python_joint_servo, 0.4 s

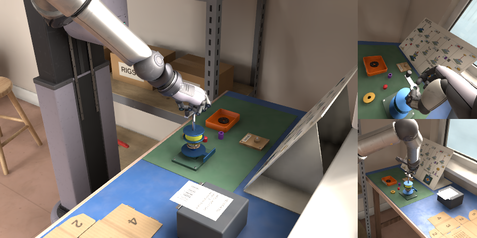R joints 132 40 18 119 52 -2 -95, 448 -79 148, -17 33 -93, 89 47 0, 8, tips 15 25 90, 15 52 92, 5 38 52, -8 36 47. Torso joints 743. Base. Camera 932 -831 652, -50 70 -51, 82 57 -1
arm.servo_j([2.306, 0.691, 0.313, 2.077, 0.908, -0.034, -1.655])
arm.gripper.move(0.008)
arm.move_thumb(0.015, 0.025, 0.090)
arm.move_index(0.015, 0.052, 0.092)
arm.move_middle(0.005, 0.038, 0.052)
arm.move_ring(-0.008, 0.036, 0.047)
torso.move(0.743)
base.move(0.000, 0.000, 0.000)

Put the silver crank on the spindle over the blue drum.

arm.servo_j([2.098, 0.787, 0.448, 2.020, 0.831, 0.046, -1.710])
arm.gripper.move(0.000)
arm.move_thumb(0.015, 0.034, 0.086)
arm.move_index(0.016, 0.043, 0.087)
arm.move_ring(-0.008, 0.036, 0.046)
